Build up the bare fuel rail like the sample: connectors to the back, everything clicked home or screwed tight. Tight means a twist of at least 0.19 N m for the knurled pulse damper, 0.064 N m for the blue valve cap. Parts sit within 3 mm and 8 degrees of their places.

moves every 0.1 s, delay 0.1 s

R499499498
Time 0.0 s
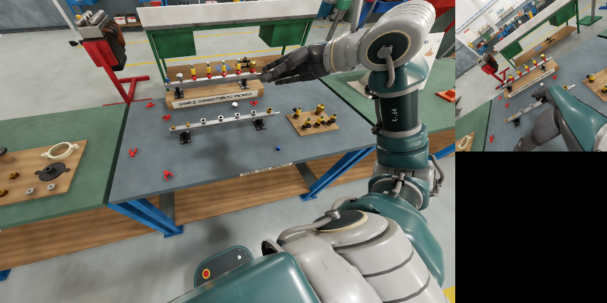C554 R525547347412548507523530593096t515488623i521606624m504606625r487607622l472604602e603581290

hold
R497499498499499501500
R495499496498498502500
R492499494497497504500e500501499
R489499493495496506500e501501498
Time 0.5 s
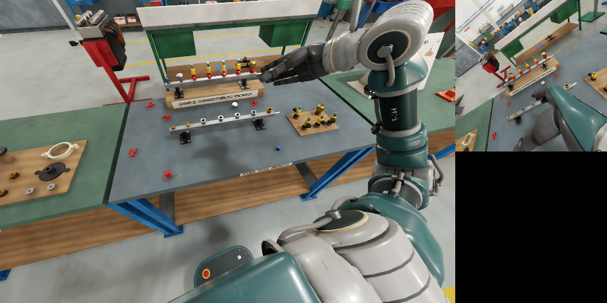C554 R523546346411545503520533592096t515488623i521606624m504606625r487607622l472604602e603581290

R487498491493495507500e502500498
R485497489492495509500e501500498
R483496487490494511500e501501498
R482495486487493513500e501500498
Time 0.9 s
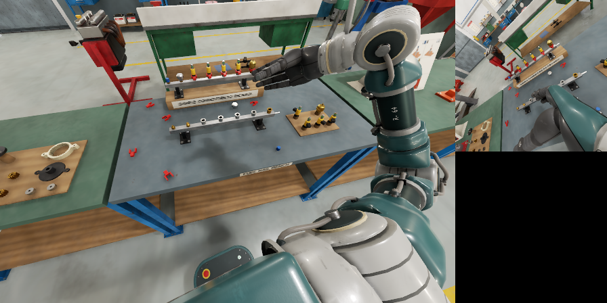C554 R517545342406532491507546588096t515488623i521606624m504606625r487607622l472604602e604580289

R482493485485492514500e501499498
R482491484483492515500e502498498
R483488484480493517500e502499498
R484485485478493518500e502499498
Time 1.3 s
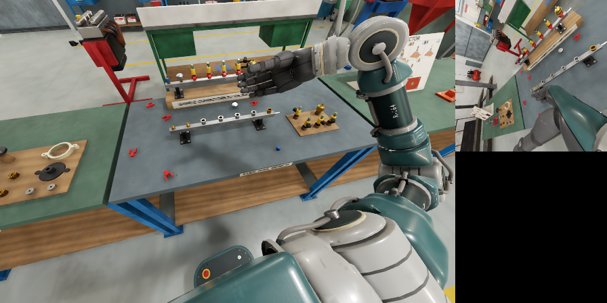C554 R509540335403505476485566573096t515488623i521606624m504606625r487607622l472604602e605578288

R486482487475493519500e502498498
R488479490472494520500e502498498
R491477493470495521500e501498498
R493473497468495522500e502498498
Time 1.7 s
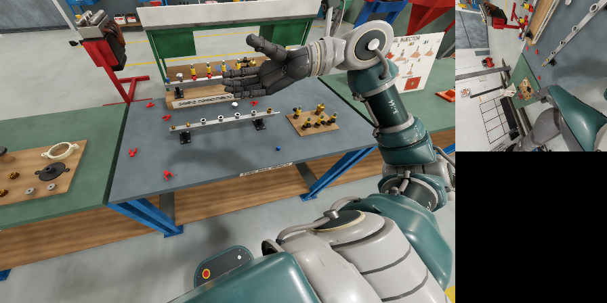C554 R504530331410465473457581540096t515488623i521606624m504606625r487607622l472604602e606576288

R496469501468496523500e502496498
R499464504468497524500e501497499
R501460507468498526500e501497500
R503459511467500526500e501497500
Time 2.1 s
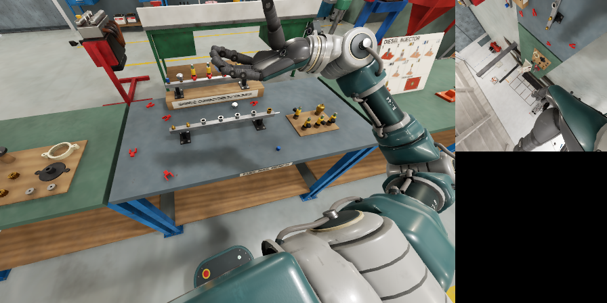C554 R504513334431427496427569500096t515488623i521606624m504606625r487607622l472604602e607573287

R506463517466501526500e501495500
R507470521465503524500e500495501
R507481526463504521500e501496501
R506494529460504519500e502496500
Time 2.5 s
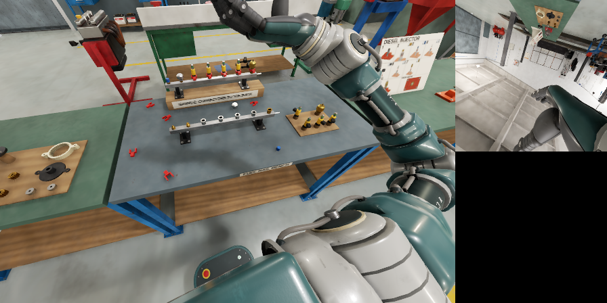C554 R509500346461418541408531476096t515488623i521606624m504606625r487607622l472604602e608570288

R505509531458505516500
R502523529457505512500
R499536525456504508500e503493498
R497547519455505504500e501494500
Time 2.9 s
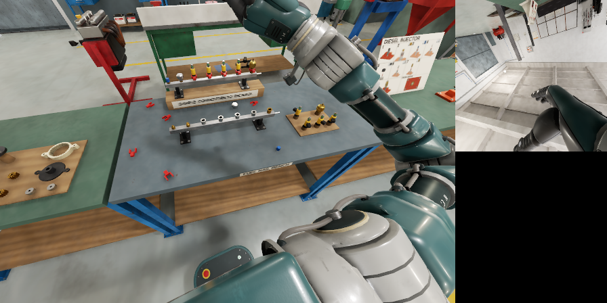C554 R512511361479455587403495474096t515488623i521606624m504606625r487607622l472604602e608567288

R498556513457506499500e502495499
R502561510461508494500e501496500
R509563509465509489500e501499500
R516562509470509484500e498503502
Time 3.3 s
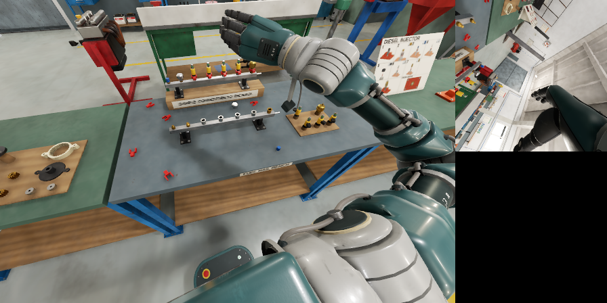C554 R514539367490512599401491491096t515488623i521606624m504606625r487607622l472604602e608567289

R521560508475507480500e499506501
R524556504478503478500e498508501
R524553499479500477500e496509503
R522549494480496478500e496509503
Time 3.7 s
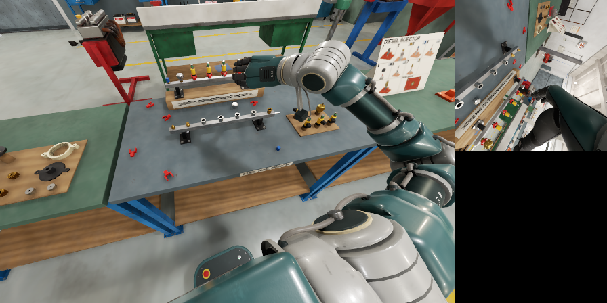C554 R525566369505546589402520495096t515488623i521606624m504606625r487607622l472604602e606570290

R519544489481493480500e494509504
R517538485482491482500e494509504
R515533483483489484500e494509504
R513528483484488486500e495508504
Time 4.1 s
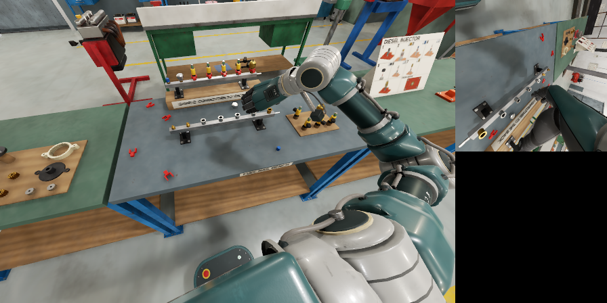C554 R533584363509566575413542473096t515488623i521606624m504606625r487607622l472604602e604574291

R511524483485487489500e495508503
R510519484487487491500e496507502
R509517486488488492500e496505503
R508513488490489494500e495507503
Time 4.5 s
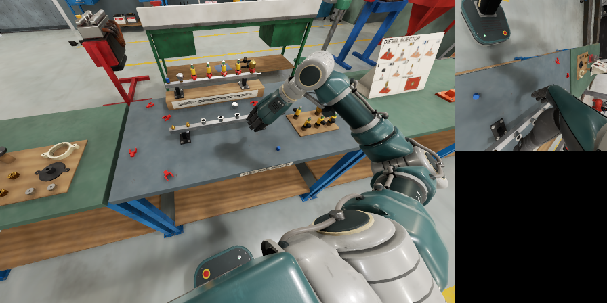C554 R537594356506579561427545449096t515488623i521606624m504606625r487607622l472604602e602577293

R506510490492490496500e497506501
R504508491493492497500e498504501
R503506493495494497500e499501501
R502503495497496498500e499502500
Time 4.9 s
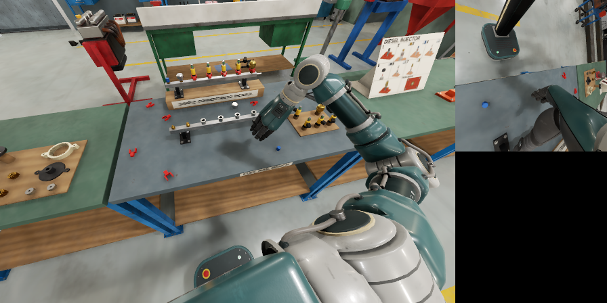C554 R539598352502585553437542435096t515488623i521606624m504606625r487607622l472604602e601579293

hold
hold
R499499499500500500500
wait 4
R499499498
R499499497
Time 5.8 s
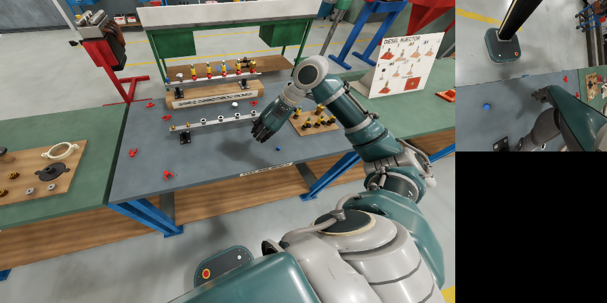C554 R540599352502585552438542433096t515488623i521606624m504606625r487607622l472604602e601580293

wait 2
R499499499
hold
Rr500499500
Ri501500500m501500500r500482501l500494503
Ri502500500r501452490l503467506
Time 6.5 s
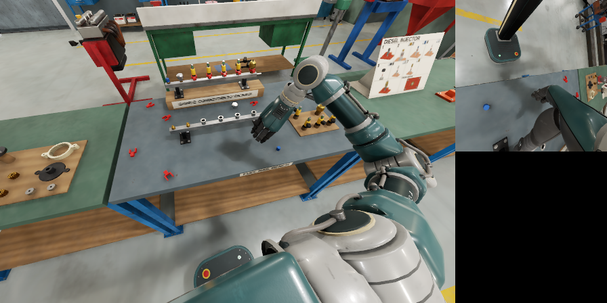C554 R540599352502585552438542433096t515488623i521606624m504606625r488605622l472604602e601580293

Ri502500500m502500500r502439461l507441489
Rr502459450l507445460
Rr501485460l502473456
Rl501496472
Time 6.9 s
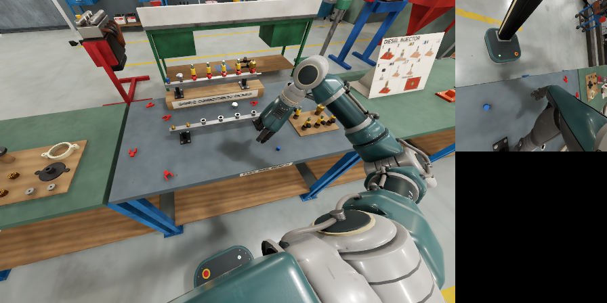C554 R540599352502585552438542433096t515488623i523606624m506606625r489541578l478538578e601580293

Rl500501490
R500499499500499500500t500502501i500495501m500498500r501500497l501500496
R502501500498496500500t500507501i500489501m500492500e503494500
R506504501495492500500t500511501i501486501m500488500r500500499e504488501
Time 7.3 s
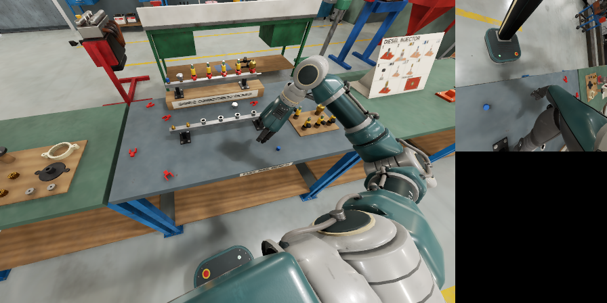C554 R540599352501586552439541432096t515489623i523602625m506605625r490540566l479539560e601579293

R512511504490484499500t500513501i501488500m500488500e501486506
R517518507485476498500t500512500i500489500m500488500e495488513
R518521508484475497500t500512500i500489500m500488500e488493519
R515521507485476495500t500512500i500490500m500488500e484497521
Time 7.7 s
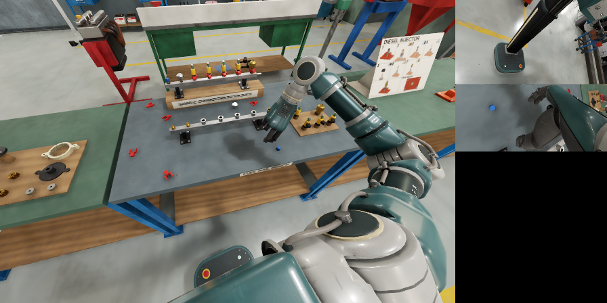C554 R545605354491593535461529413067t515505625i524585626m506589625r490540566l479539560e599574299

R513521505487476494500t500505500i500495500m500495500e484493521
R511519504489478493500t500503500i500498500m500495500e487483520
R509518504491480493500t500503500e488476520
R509517503492481493500e487474520
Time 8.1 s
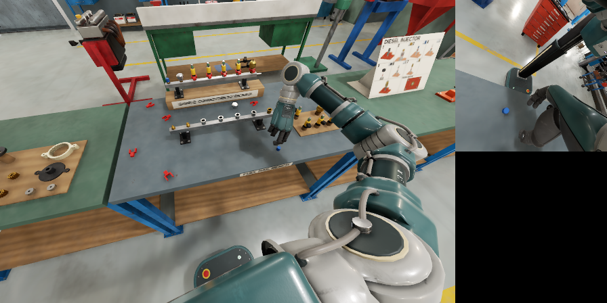C554 R551615355490599513495513401051t515513625i524578626m506579625r490540566l479539560e593568307

R508517502492483492500t500508499i499495499m500496499r500500499l500501499e485480518
R506517502494485492500t500501500i500499500m500499500r500501500l500501500e484488516
R504514501496488494500i500501500e487493512
R502508499498494497500r500500501
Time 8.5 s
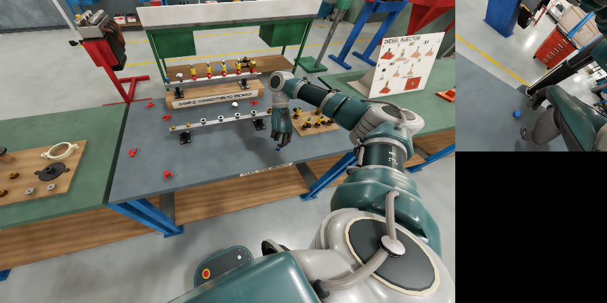C554 R554622356498600501520501402043t515518624i523576625m506576625r490540566l479539559e588561313

R500503498t500499500
hold
hold
hold
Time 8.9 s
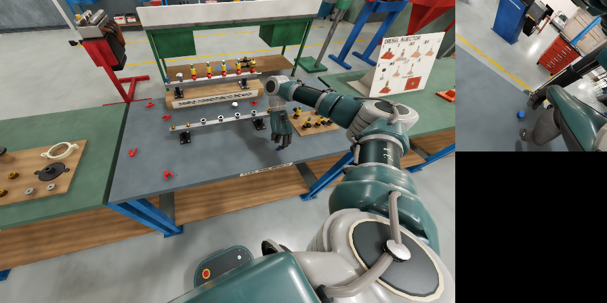C554 R555624357500600500523500403046t515516624i524577625m506577625r490540566l479540560e587561314

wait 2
R501504497500501500500t500505500i500495500m500495500
R503509495500502500500
R505515494500503500500t500505500i500495500m500495500
R505517494500503500500t500504500i500495500m500495500
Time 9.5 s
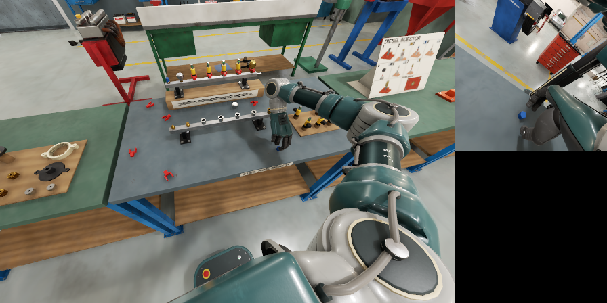C554 R556628355500600500520500402036t515521624i524572625m506572625r490540566l479540560e588562313

R503514496t500504500i500495500m500495500
R500508498t500504500i500495500m500495500
R499503499t500505500i500495500m500495500
R499501499500499500500t500505500i500495500m500495500
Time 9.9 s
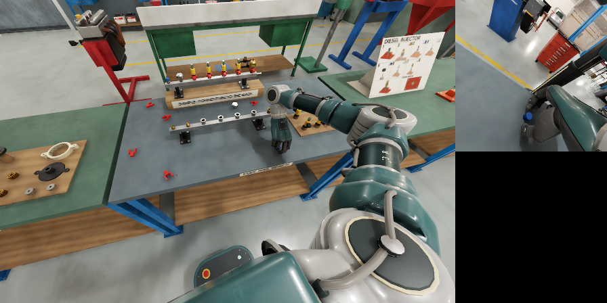C554 R557632355500600500519500402025t515526625i524566625m506565625r490540566l479540560e588564313

R500500498500498500500t500505500i500495500m500495500
R500499498t500505500i500495500m500495500
R500499498500499500500t499505500i500495500m500495500
R499499499500499500500t499505500i500495500m500495500
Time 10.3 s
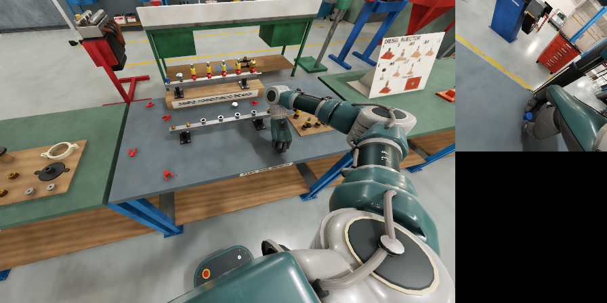C554 R557632355500600500521500402013t515532625i524560626m506559626r490540566l479540560e588564313

R499499499500498500500t500505500i500494500m500495500
Rt500500499i500494500m500500499
Rt500506498i499498499m500497498r500500499
R499499499501499500500t501514496i499496498m500494497r500500497l500500498
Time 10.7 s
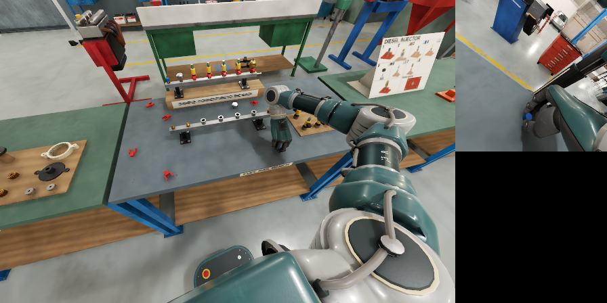C554 R557632355500600499523500403010t515532625i524555626m506557625r490540566l479540560e588564313

Rt502516496
Rt502514496i499495498r500500497l501500497
Rt501512496i498494497m500493497r500500497
Ri498493497r500500497l501501498
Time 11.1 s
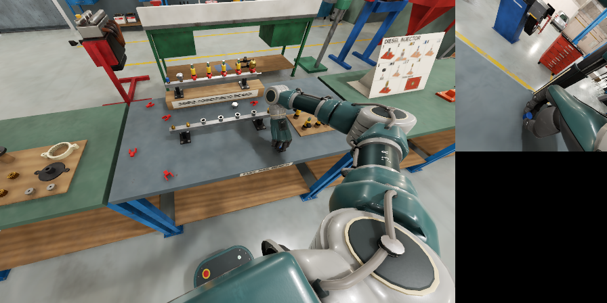C554 R557632355500600500524500403007t515535624i524557626m506558626r490540562l479540557e588564313

Rr500500497l500500498
R498495498
R495490497502499500500m499493497r500501497l500500498
R487482496505497500500
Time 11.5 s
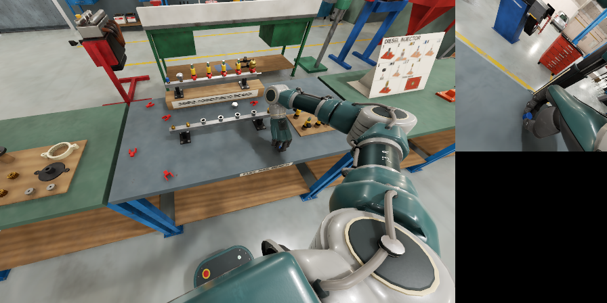C554 R556630354500600501524501403008t515534624i524557625m507557626r490540559l479540554e589563312

R477475494508496500500r500501498l500501498
R465471491512495500500
R455469490515493501500t501513496r500501498l500501498
R450469489516493502500t501515495i498492497m500492496e493489507
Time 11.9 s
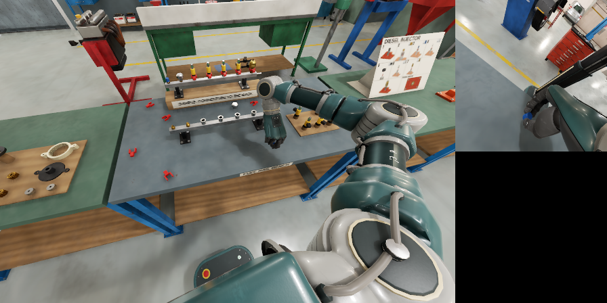C554 R542618352499598518532518407007t515535624i524557625m506557626r490541557l478541552e589560313

R448470489515493503500t501516494r499501499l500501499
R448471489515493504500t501517494i498491497m499491496r499502499
R449473489515493504500
R454478490513494504500r500501500
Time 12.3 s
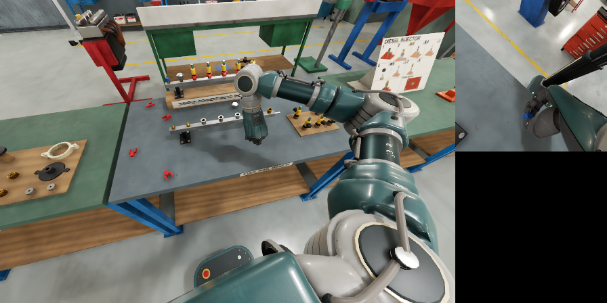C554 R519605349491591540540540417007t515535624i524557626m506557625r490543555l478542551e582556318

R461484492511495503500
R473491494507496503500
R484496496504498502500
R494499497502499501500
